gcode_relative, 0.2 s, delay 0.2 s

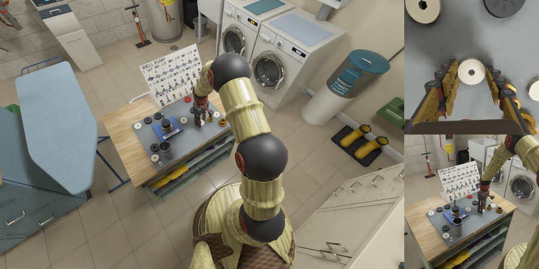R 646 72 833, 1 0 -100, 63 -77 0, 43. Camera 45 180 1732, 48 -9 -87, -19 -98 0

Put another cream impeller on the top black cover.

G91 G1 X-0.5 Y2.2 Z10.9 A0.0 B0.0 C0.0 S33.9
